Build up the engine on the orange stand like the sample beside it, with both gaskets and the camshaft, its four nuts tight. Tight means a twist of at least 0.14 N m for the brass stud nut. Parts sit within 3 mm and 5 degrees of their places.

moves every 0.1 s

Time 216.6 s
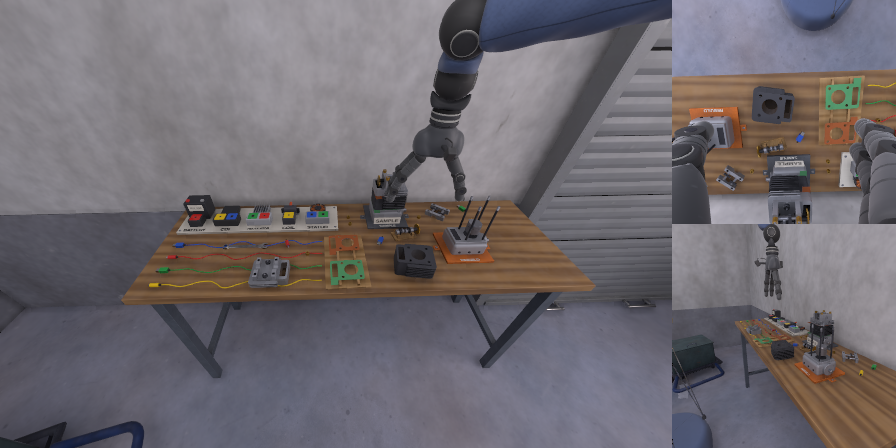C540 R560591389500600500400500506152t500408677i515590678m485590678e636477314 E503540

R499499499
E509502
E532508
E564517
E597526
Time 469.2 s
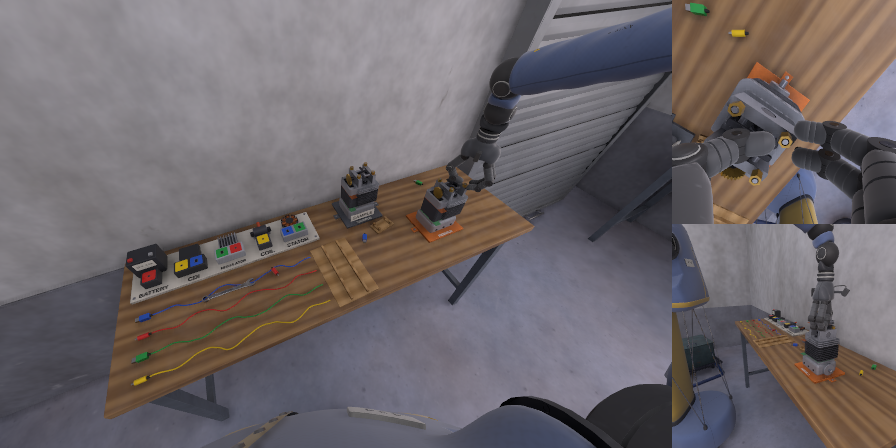C548 R615642425500600500587500451017t500479659i515519660m485519660e648505332 E496547

R498499498500462500500e509518500
R499500498500473500500e510520500
R500499498500489500500
hold
hold
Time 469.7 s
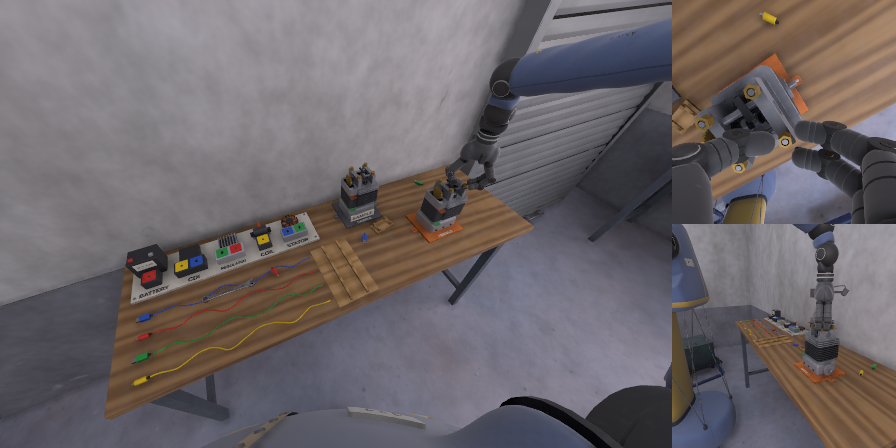C548 R615643425500600500598500481017t500479659i515519660m485519660e651510331 E496547

hold
R499498499
Rt500505500i500496500m500496500
R498500500i500495500m500495500e500508503
R497501500t500505500i500495500m500495500e501511503
Rt500504500i500495500m500495500e501509503
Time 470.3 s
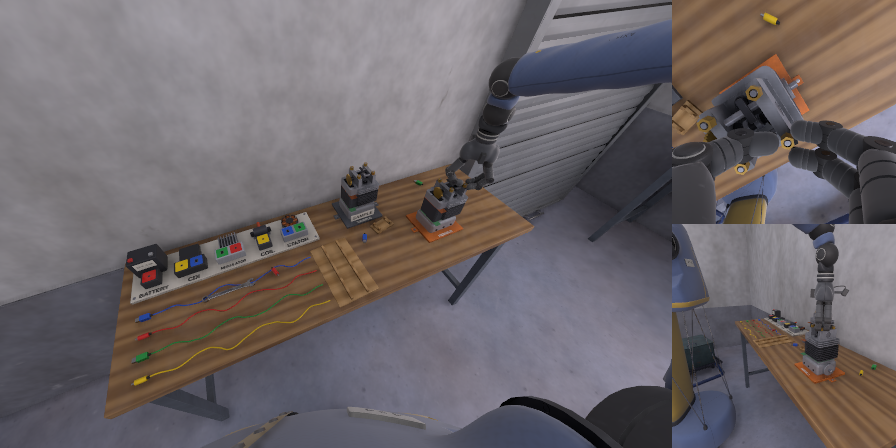C548 R614643425500600500598500480009t500484659i515515660m485515660e652511332 E496547

R499499499t500503500i500495500m500495500
Rt500503500i500495500m500495500
R499499499500502500500t500499500i500495500m500499500
R499498499500513500500t500500499i500500499m500499499
R500499500500527499500t500502498i500500499m500498498
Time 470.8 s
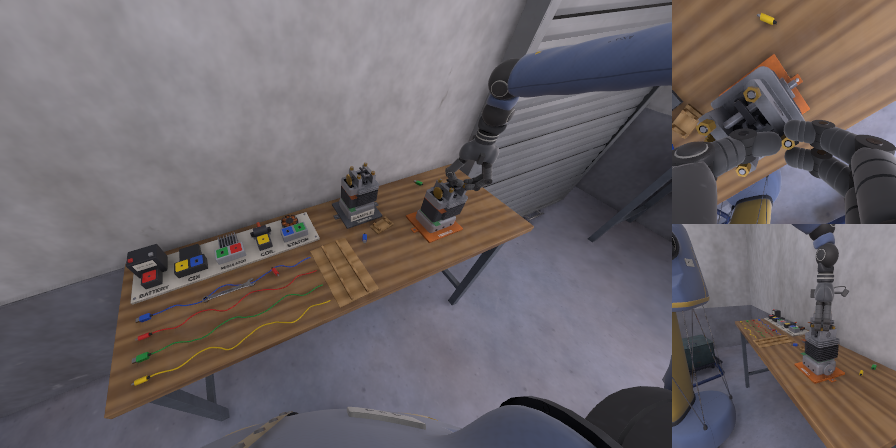C548 R614644425500600500597500476002t500486659i515509660m485512661e653513332 E496547

R500499500501539499500t500504497i500499498m500496497
R499498500501547500500i500498499m500496498e504514501
R500498500500549500500t500504498i500497499
R501498500500550500500
R501498500500549500500
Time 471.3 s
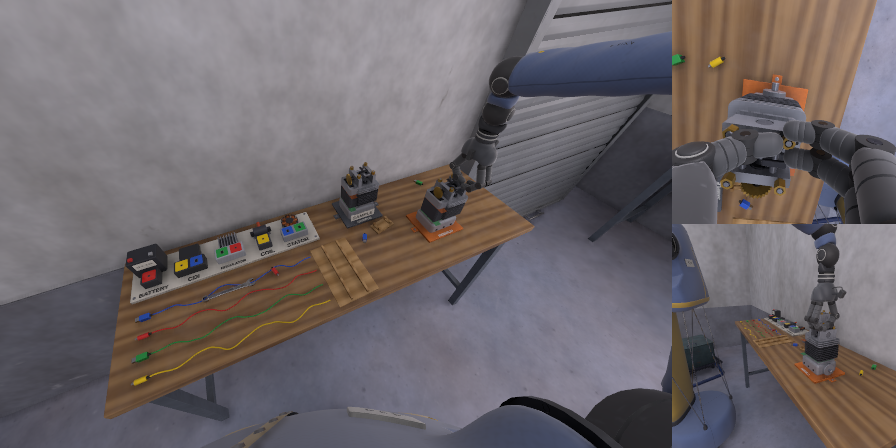C548 R615643426500600500542500409000t500488657i515508659m485511660e656519331 E496547

R501498499500549500500m500496498e503512502
R501499499500548500500t500503499
R500499498500548500500t500503499
R500499498500548499500t500503499i500498499m500497499e502512500
R500498498500547499500
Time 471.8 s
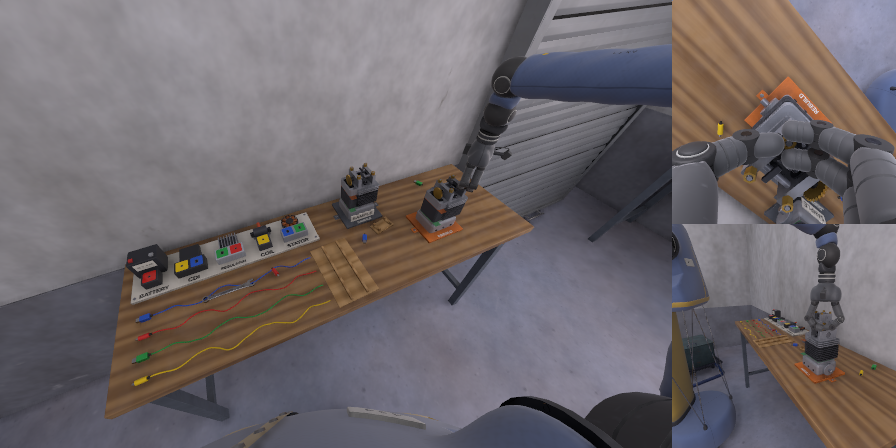C548 R616644426500600500460500408000t500489657i515507658m485508658e658526330 E496547

R499498497500547500500m500498500
R499499497500548500500t500503499m500498500e503510500
R499499497500548500500
R498499497500547499500
R498499498500547499500e501510501
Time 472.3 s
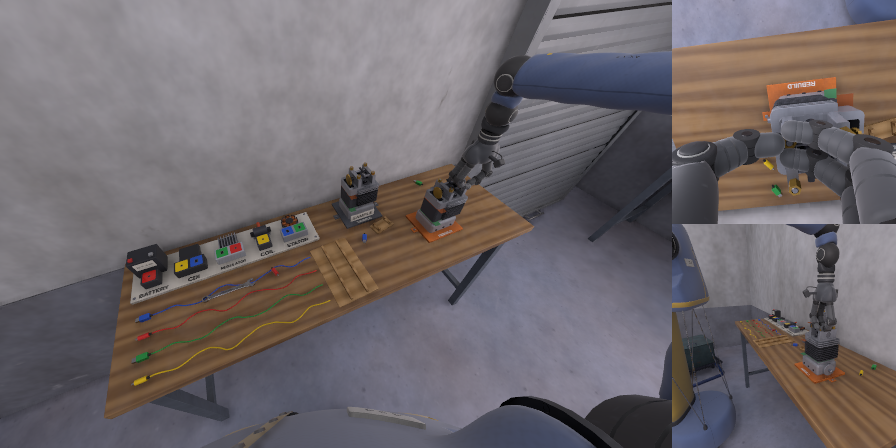C548 R616644425500600500401500484000t500489657i515506658m485507659e660531329 E496547

R498499498500547500500t500504498i500499500
R497499498501548500500
R497499498500548500500e500509501
R497499499500548500500
R497499499500547499500
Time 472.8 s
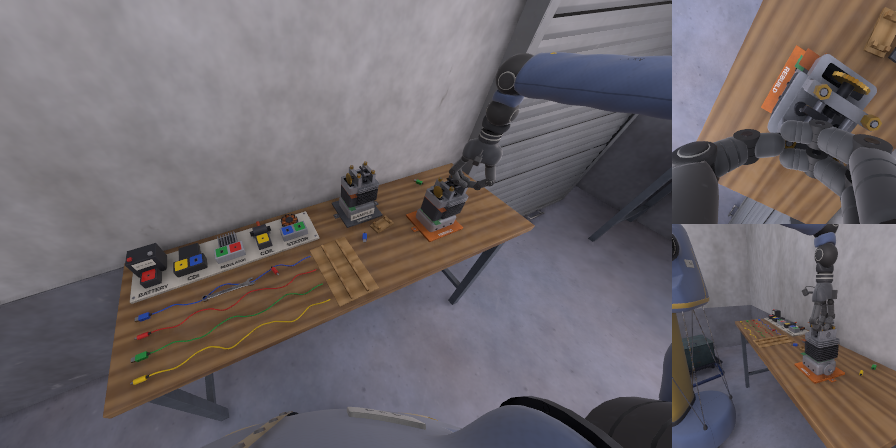C548 R616642424500600500427500569000t500489657i515506658m485506659e662534329 E496547

R497499500500547500500e499507503
R497499500500547500500
R497499500500548500500
R497499501500548500500e499508503
R497499501500547500500
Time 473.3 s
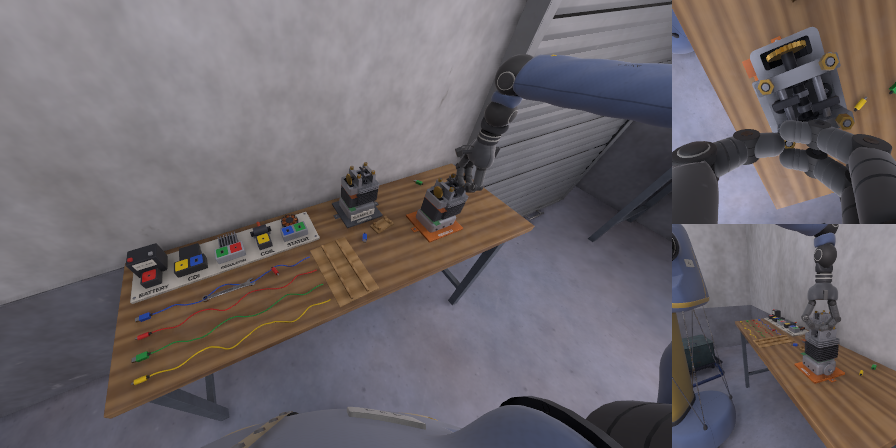C548 R615643424500600500509500600000t500489657i515505658m485506659e663539329 E496547

R498499501500542499500e496494504
R498500501500534499500e493482504
R498500500500521500500e495485503
R499500500
R500500500500501500500
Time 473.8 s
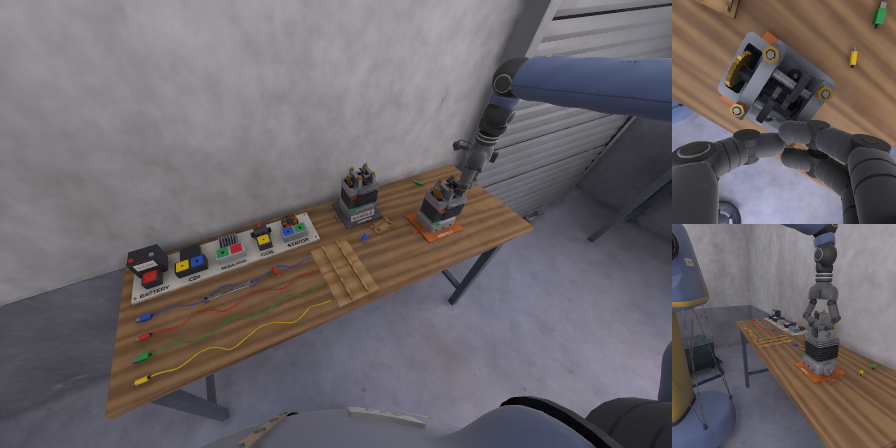C548 R615644424500600500557500582000t500489657i515504657m485508659e661534329 E496547

hold
Rm500497499
Rt500500499i500505502m500501499
R499499500t500493501i500513503m500508500e497496502
Rt500487502i500516503m500514501e496492502
R500498500t500487502i500517504m500515502
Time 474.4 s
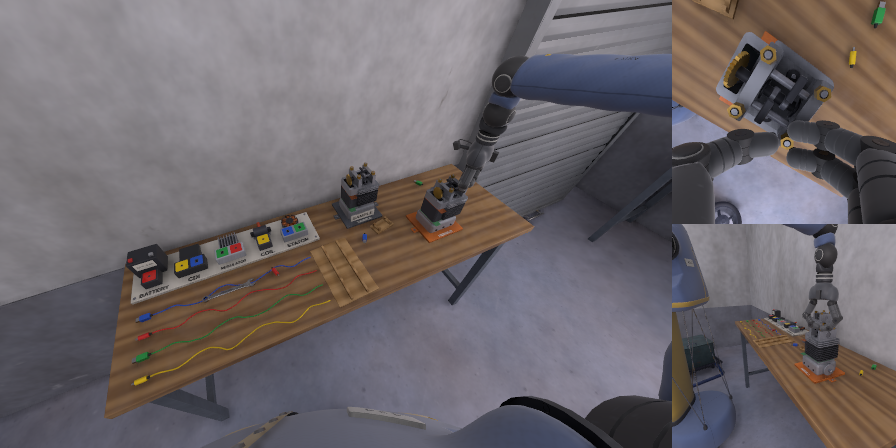C548 R615644424500600500558500582007t500484658i515513658m485514659e661531329 E496547

R499497499i500511502m500510501e497496502
R498495498t500497500m500504500e498496501
R498489498i500502500
R498485498500499500500
R494484497500496500500
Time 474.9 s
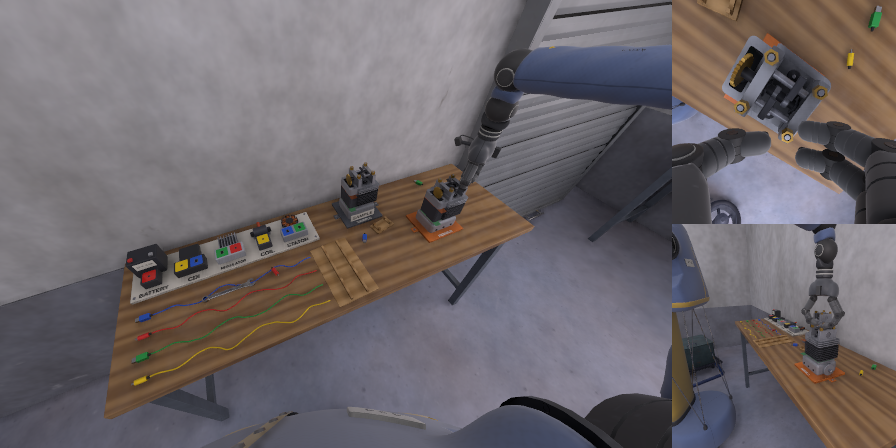C548 R615640424500600500557500582025t500475659i515523660m485523660e660528329 E496547

R488486495500492500500
R476490491500486500500
R465496487500480500500e493495507
R455501483500475500500e489495510
R448504480500470500500e487496513
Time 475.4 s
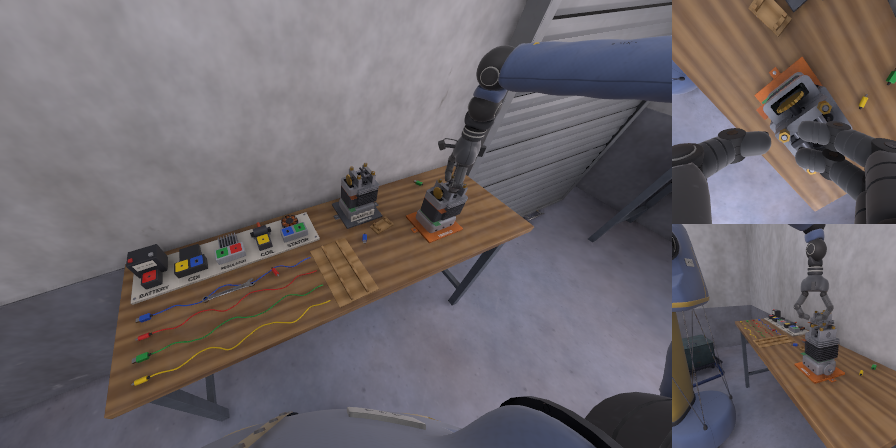C548 R597637418500600501523499597025t500476659i515523660m485523660e658524331 E496547

R444506478499468500500e484498515
R444506479499468500500e482498517
R444510479500467500500e480500519
R444509479500467501500e478499520
R444511478499467501500e475501521
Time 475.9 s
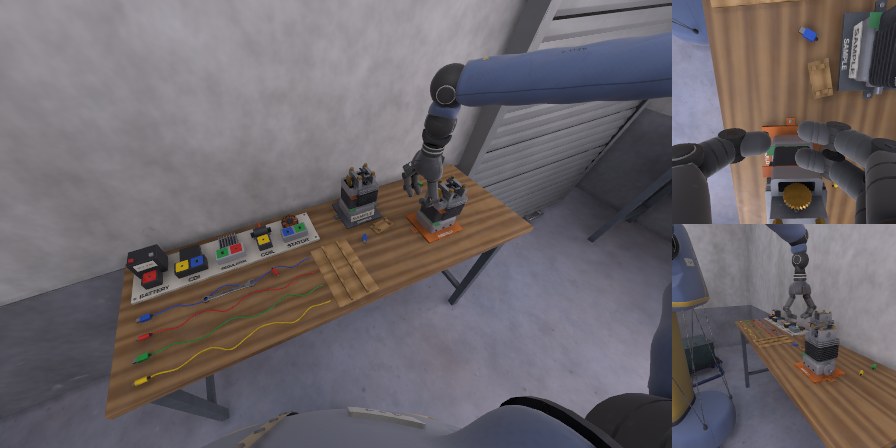C548 R566643406501600501461500592025t500476659i515523660m485523660e647523340 E496547

R443511478499467501500e472501522
R443511479499468501500e469501523
R445511480500468501500e467502523
R445512479500467501500e465503523
R445512478500468501500e462504523
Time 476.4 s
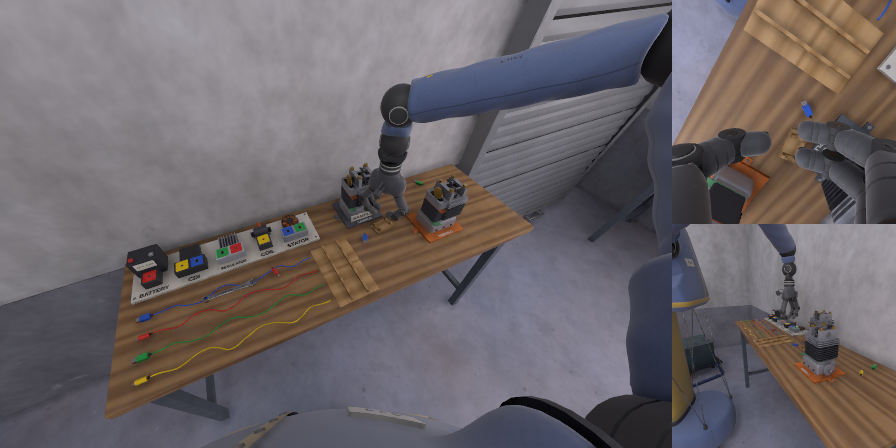C548 R536650395501600500414500551025t500476659i515523660m485523660e628522353 E496547

R444513479500468501500e462512523
R445513480500467500500e461514522
R445514479499467500500e457511521
R445513479499468501500e454506520
R444513479500467501500e451506519
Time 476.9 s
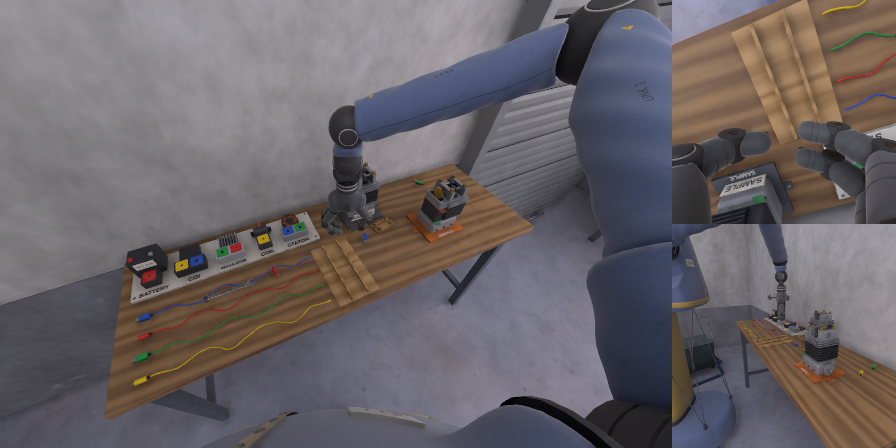C548 R509657385501600500400501497025t500476659i515523660m485523660e604525366 E496547

R444514479500467501500e449507516
R445515479500468500500e448508514
R445514479500468501500e446507512
R444514479500467501500e445507509
R445516479500467500500e444509507
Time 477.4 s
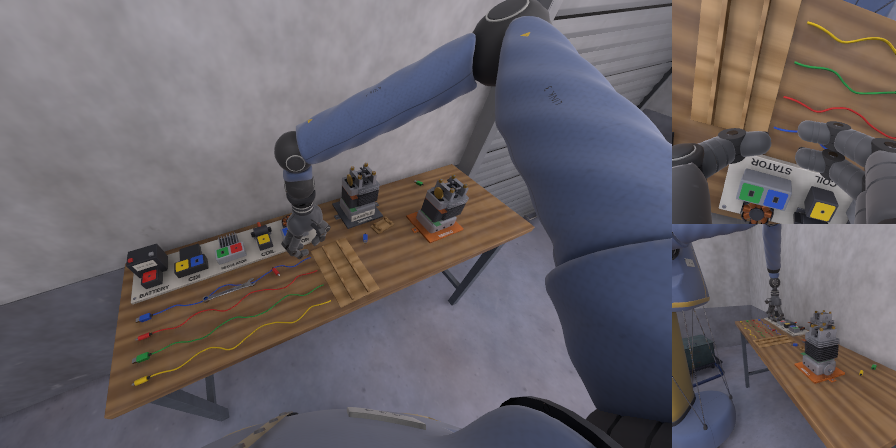C548 R476667373501600500426501433025t500476659i515523660m485523660e572527373 E496547

R446515479500468500500e444509504
R445515480500468501500e443507501
R446517480500467501500e443509499
R445516480500467501500e441509496
R445517479500467501500e441509492
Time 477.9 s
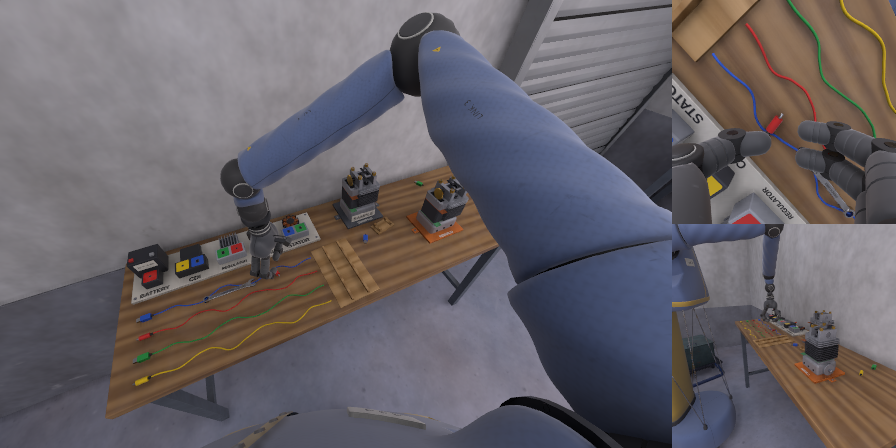C548 R449676363501600500473500404025t500476659i515523660m485523660e539532373 E496547

R446518479500467501500e442510489
R449516481501469501500e445509487
R452517482501471501500e451516488
R460516485500475500500e464524491
R469513489500481501500e479530496
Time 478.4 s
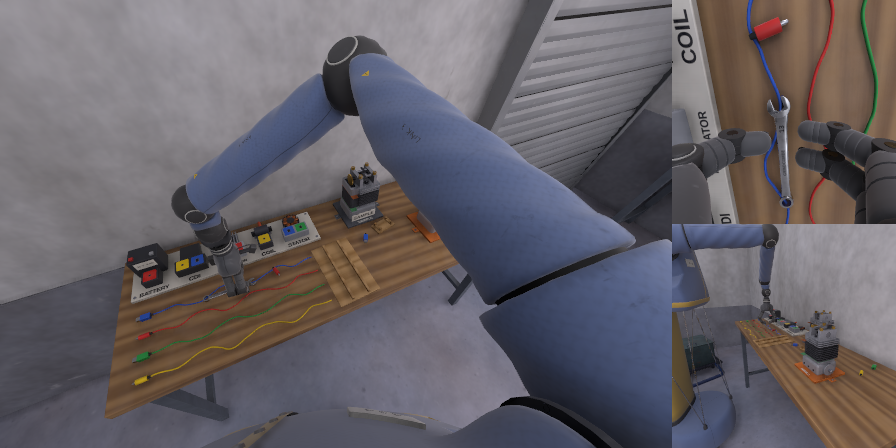C548 R421686353501600500533499406025t500476659i515523660m485523660e511538367 E496547

R482512492500488501500e489526498
R492510496501494501500e493514498
R498507497e498509500
hold
R501500500500500500500
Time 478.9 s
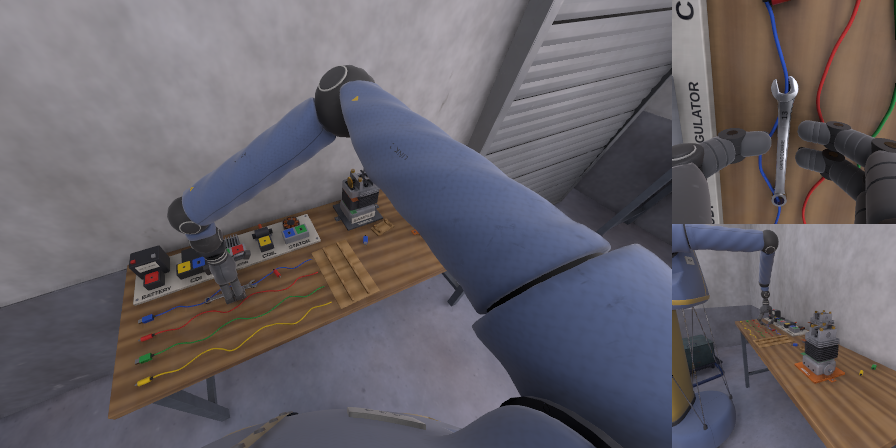C548 R417694351500600500541500409025t500476659i515523660m485523660e507548366 E496547

hold
hold
R500500499500499500500e502506501
R500503500
R500505500500499500500e504515503
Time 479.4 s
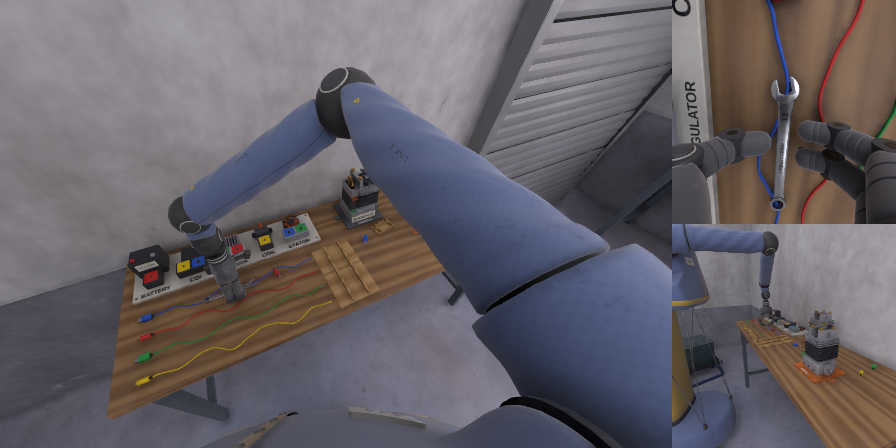C548 R417694352501600500543500410025t500476659i515523660m485523660e507549366 E496547

R499504499
R499505499
R500504499e503512501
R500504499
R500505499
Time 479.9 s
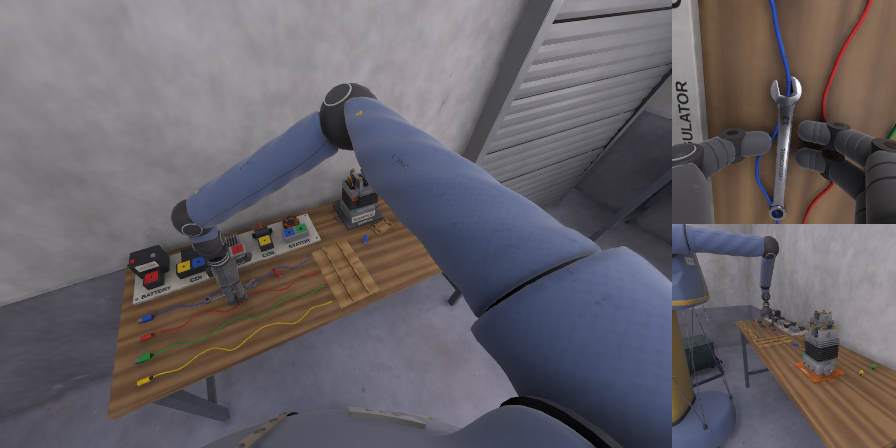C548 R417697351500600500543500410025t500476659i515523660m485523660e509556366 E496547

R500505499
R500499499
hold
hold
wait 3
Rt500503500i500498500m500498500
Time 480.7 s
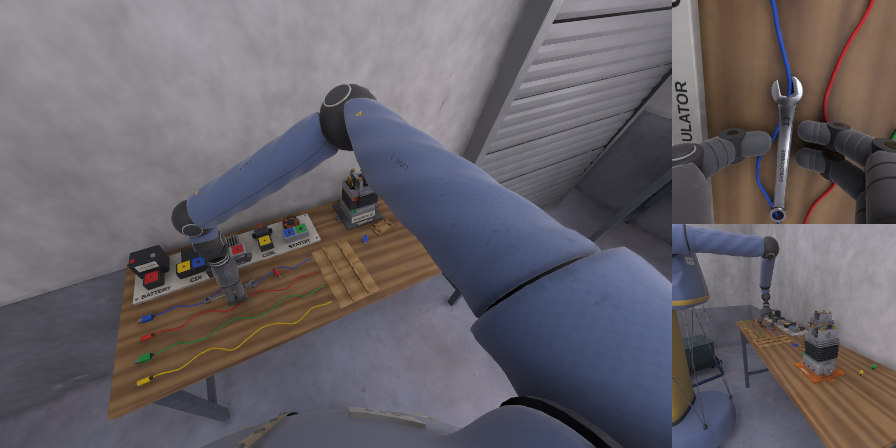C548 R417697352500600500543500410025t500476658i515523660m485523660e509556366 E496547

Rt500505500i500495500m500495500
Rt500505500
Rt500504500i500495500m500495500
R500500499i500495500m500495500
Rt500502500i500495500m500495500
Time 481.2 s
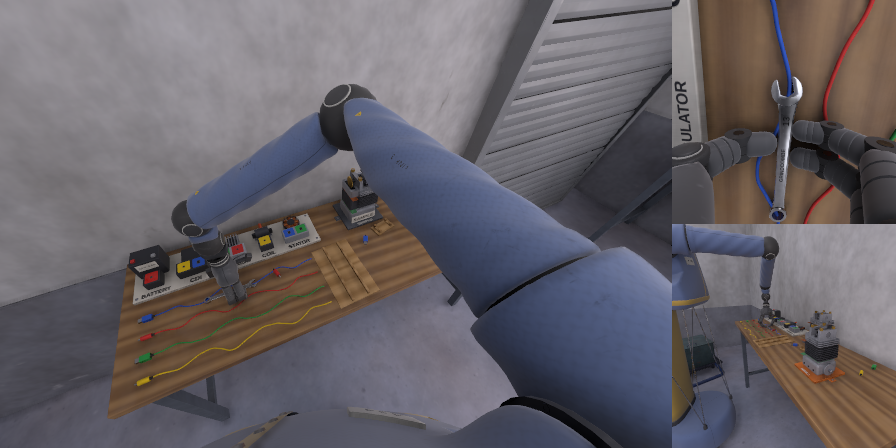C548 R417698352500600500543500410013t500481658i515517660m485517660e509556366 E496547

Rt500503500i500495500m500495500
R500501499t500503500i500495500m500495500
R500500499t500499500i500500501m500495500
Rt500500499i500499500m500500499
Rt500502499i500498499m500499499
Rt500503499
Rt500504499
Ri500498499m500498500
hold
Ri500497499m500498499
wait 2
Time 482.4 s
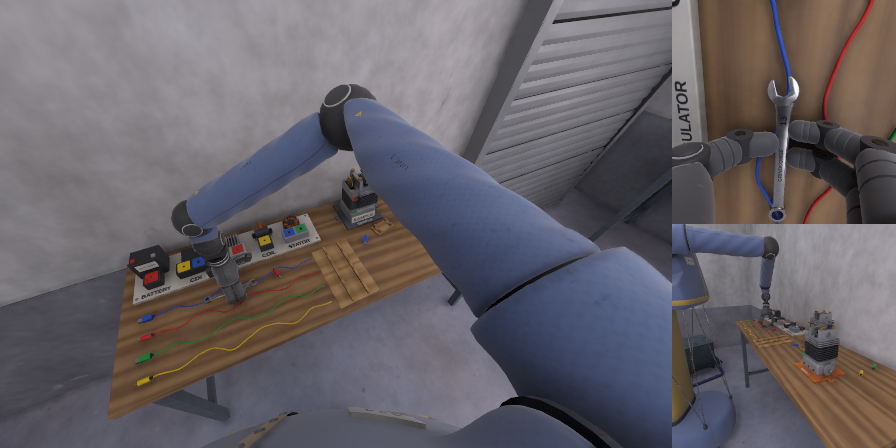C548 R417698352500600500543500410008t500483658i515513660m485513660e509556366 E496547

R501494499
R503488500
R511485504
R522485509t500503499i500497499m500497499
R535487515t500504498
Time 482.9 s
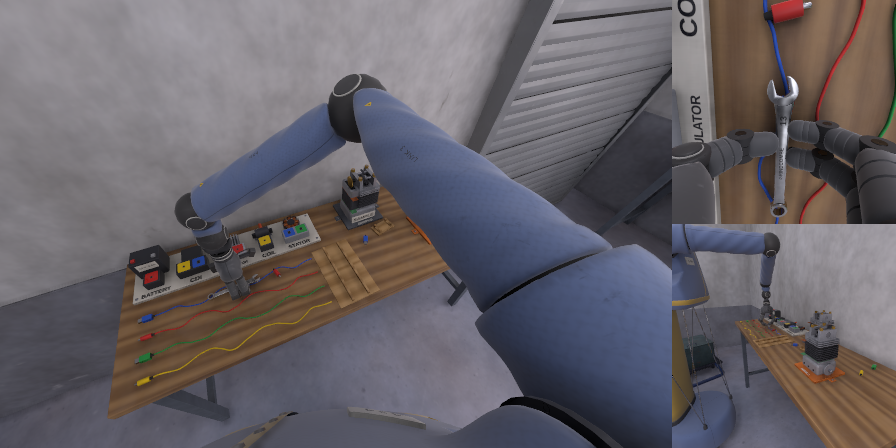C548 R423692354501600500543500410007t500483658i515513660m485513660e515552369 E496547

R545488519i500496498
R552489522e549486512
R554491523e553485511
R554493524500500500500e552488508
R554494524e553489506
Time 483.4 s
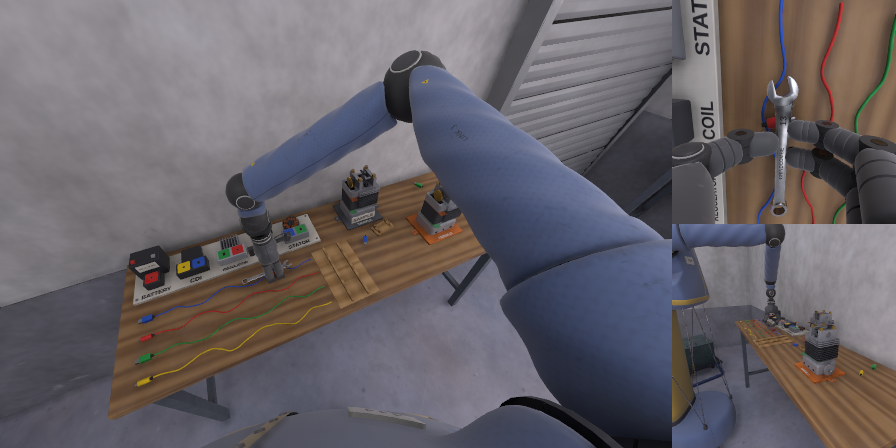C548 R450688366500600501543501410007t500483658i515513660m485512660e541544374 E496547

R555495523e553491504
R555495524e553491502
R555498523e549492499
R554500523e547493497
R551501522
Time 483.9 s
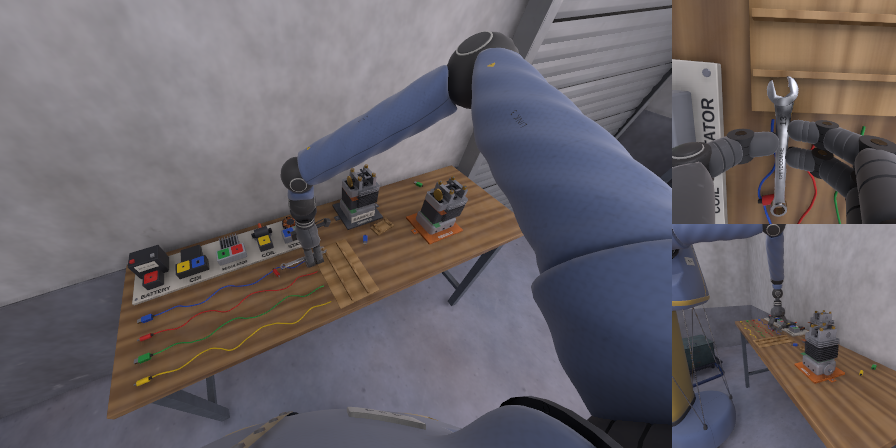C548 R480686380500600500543500410007t500483658i515513660m485512660e569538375 E496547

R545501520500499500500
R534505515
R524508510500500499500
R512510504
R503510501e505517501
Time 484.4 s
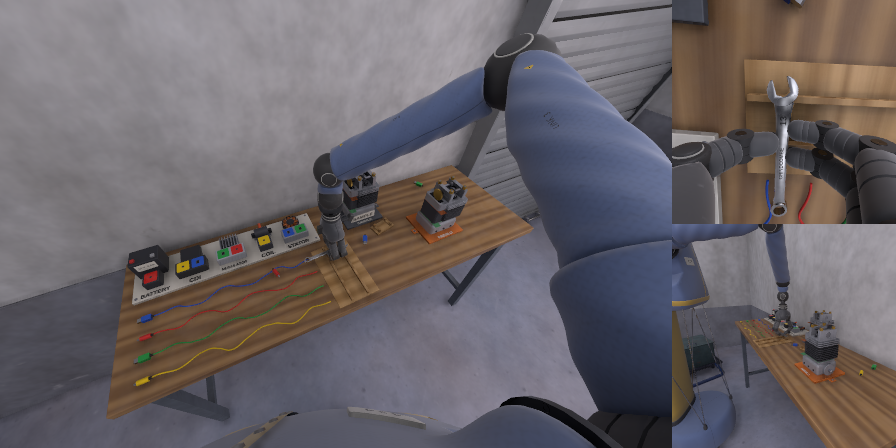C548 R497690387500600500544500410007t500483658i515513660m485512660e583539373 E496547

R499506500e504514501
hold
hold
hold
R500498500
R502499501
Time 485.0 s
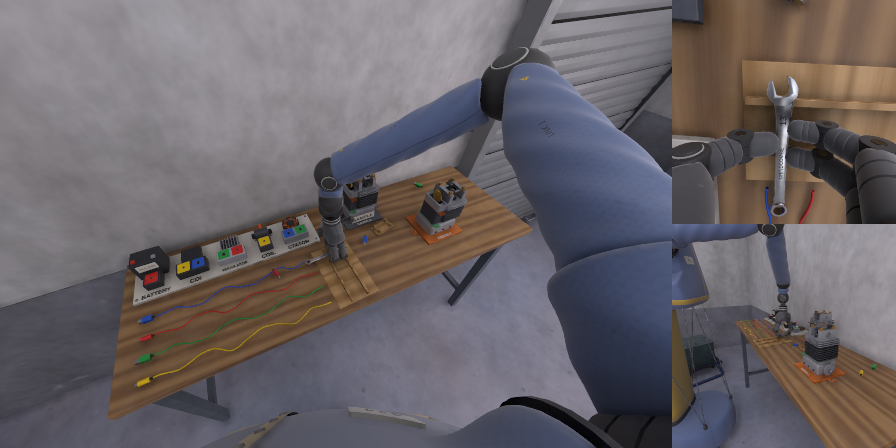C548 R497693388500600500544500410007t500483658i515513660m485512660e584544373 E496547

R503499501
R502501501
R500502500
R499503499
R499503499
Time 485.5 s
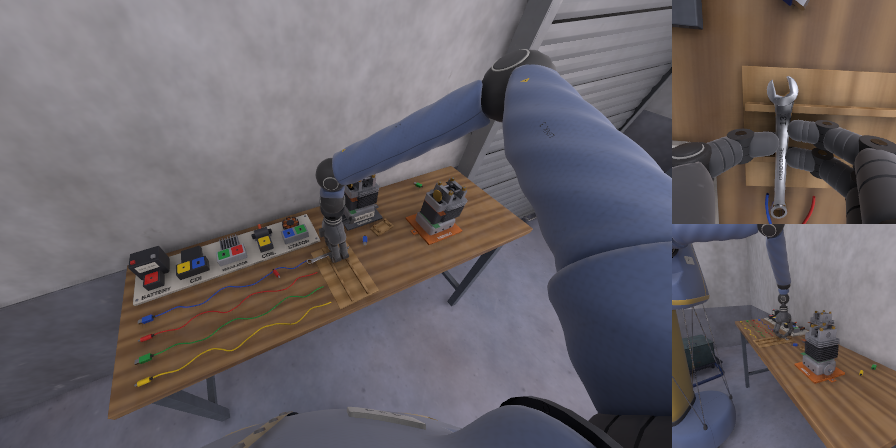C548 R498694388500600500544500410007t500483658i515513660m485512660e585545373 E496547

R499498499
hold
hold
hold
hold
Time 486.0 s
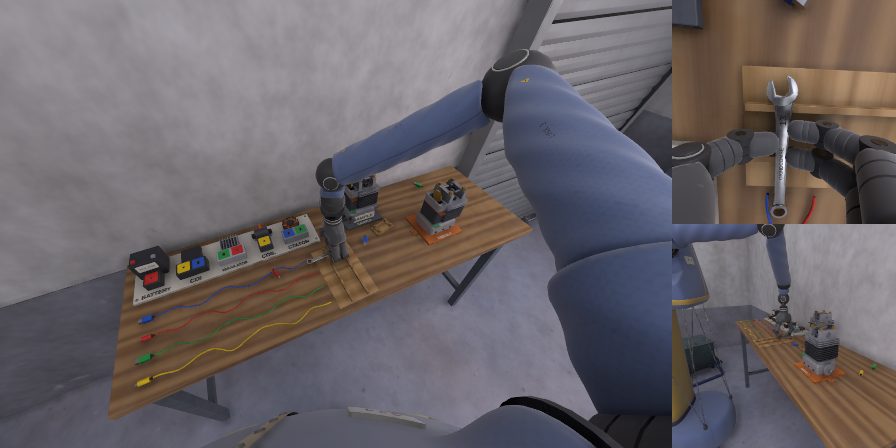C548 R498694388500600500544500410007t500483658i515513660m485512660e585545373 E496547

hold
R500499499i500497499
Rt500501499i500499499m500499499
Rt500499500i500501500m500501500
R499499499t500498500i500502500m500502500
Rt500496500i500504500m500504500
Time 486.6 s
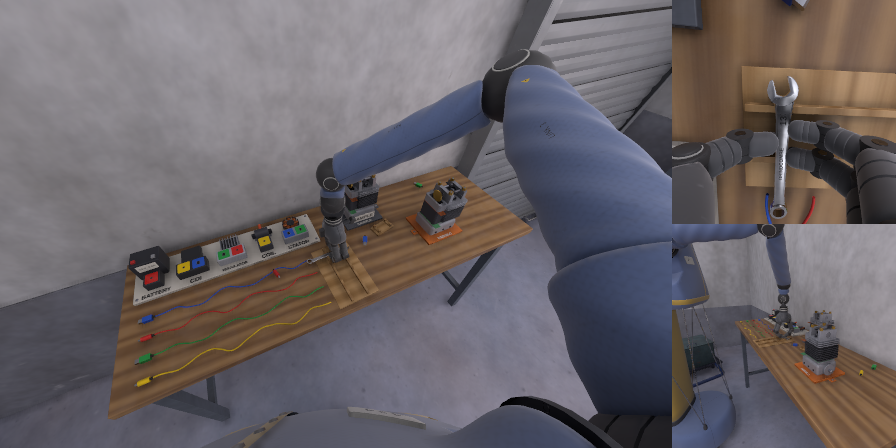C548 R499694388500600500544500410008t500483658i515513660m485513660e585545373 E496547

Rt500495500i500506500m500506500
Ri500507500m500507500
hold
hold
hold
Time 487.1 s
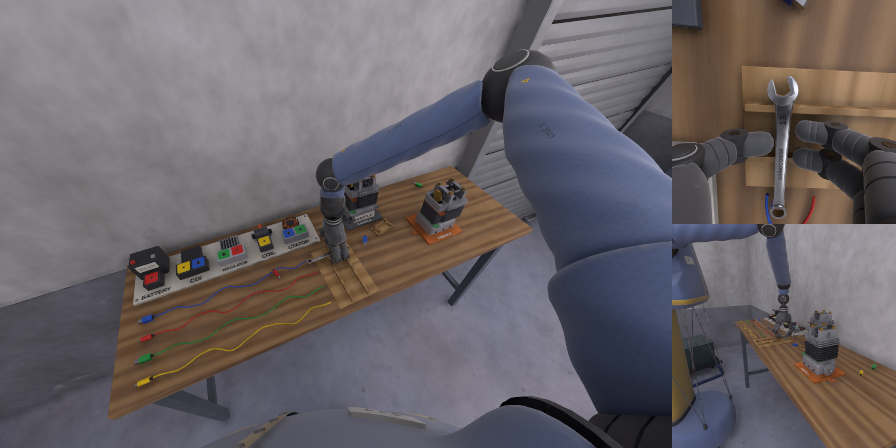C548 R499694388500600500544500410021t500477658i515521660m485521660e585545373 E496547

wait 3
R501498500
R502498500
R501501500
R499503499
R499504499
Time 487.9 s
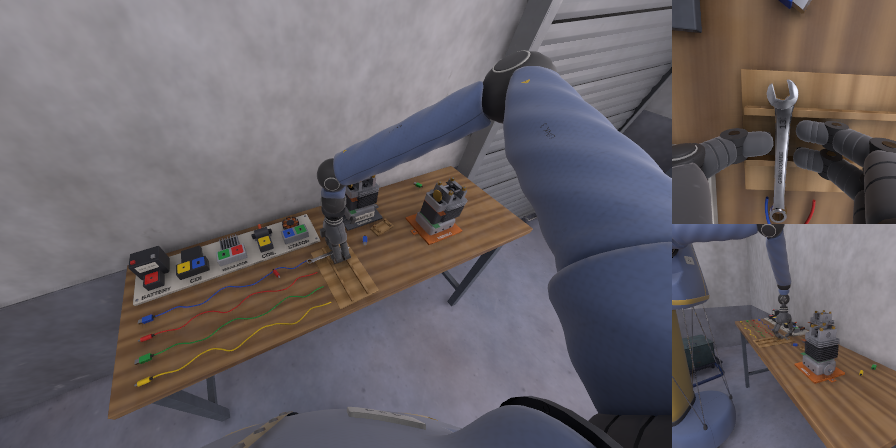C548 R499695389500600500544500410021t500477658i515521660m485521660e585545373 E496547

R499504499
R499503499
R500501499
R500500499
hold
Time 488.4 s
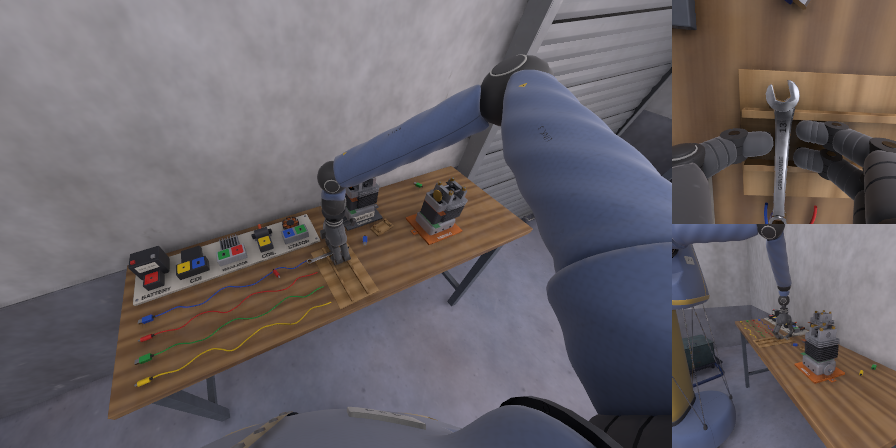C548 R499697389500600500544500410021t500477658i515521660m485521660e585547373 E496547

hold
Rt500503500i500498500m500498500
Rt500506500i500495500m500495500
hold
Rt500504500i500495500m500495500
Rt500498500i500499500m500495500
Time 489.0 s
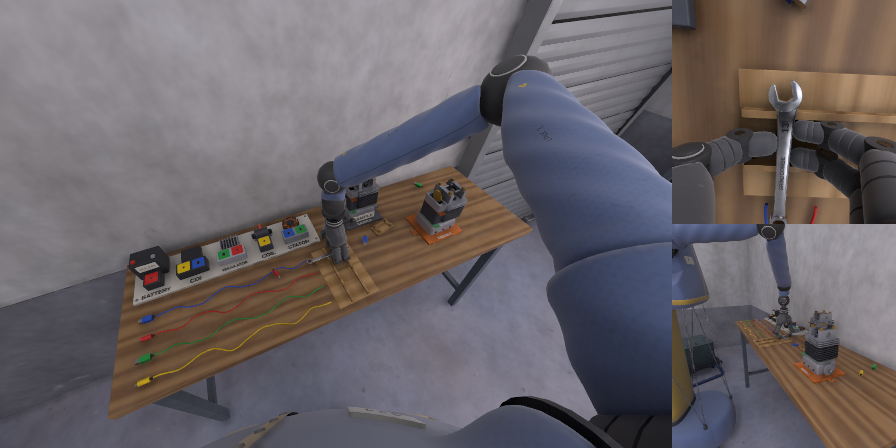C548 R499697389500600500544500410012t500482659i515517660m485516660e585547373 E496547

Rt500499500m500499500
Rt500502498i500498498m500498498
Rt500506497i500495498m500498498
Rt500507496i500495497m500496497
Rt500507497i500494498
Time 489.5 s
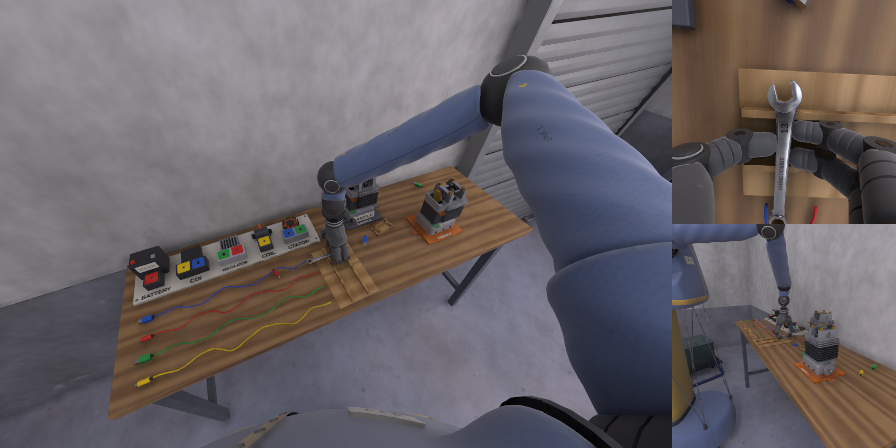C548 R499697389500600500544500410010t500483657i515515659m485515659e585547373 E496547

Rm500495498
hold
hold
R499491499
R501483499500499500500
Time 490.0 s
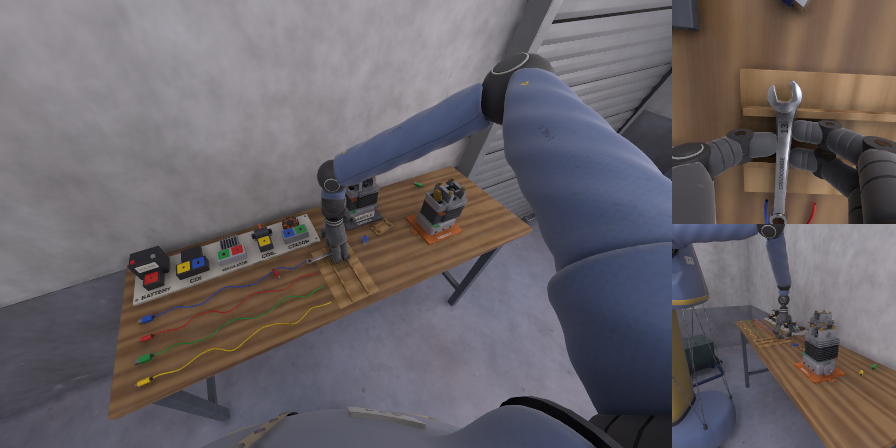C548 R499695389500600500544500410010t500483658i515515660m485515660e586546373 E496547

R509479500500497500500
R519477501500495500500
R532473503500492500500e532475490
R543469505500490500500e539471486
R550467506500489500500e544472482
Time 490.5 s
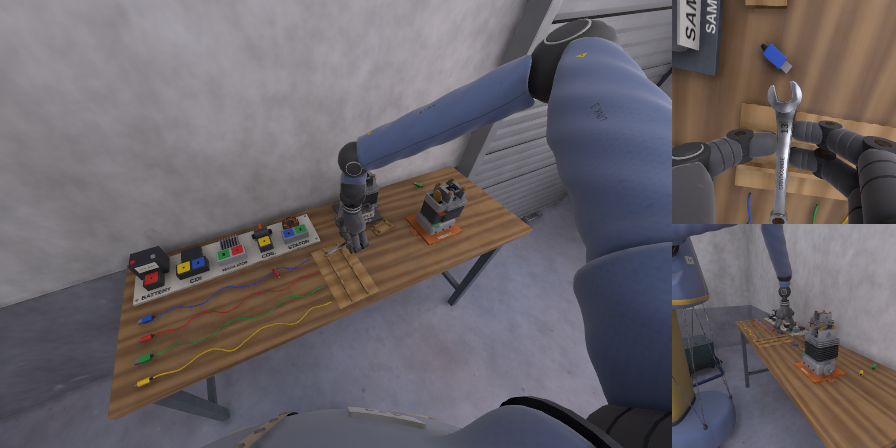C548 R516681391500600501556501417010t500483658i515515660m485515660e599534368 E496547

R552467506500488500500e545474479
R554468506499488500500e546474476
R554469505499488500500e544475474
R554470506500488499500
R555470506500488499500
